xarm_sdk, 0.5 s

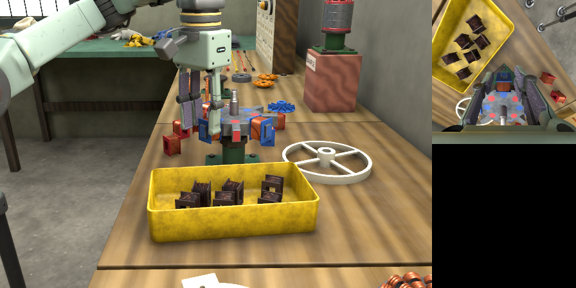R 610 60 122, 0 0 -100, -80 59 0, 41. Base. Camera 708 -534 328, -12 92 -38, 99 12 -1
arm.set_servo_cartesian([610.2, 59.7, 121.5, -180.0, 0.0, -126.5])
arm.set_gripper_position(291)
base.move(0.0, 0.0, 0.0)

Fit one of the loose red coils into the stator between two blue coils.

arm.set_servo_cartesian([568.1, 73.3, 145.7, -179.9, 0.0, -129.5])
arm.set_gripper_position(327)
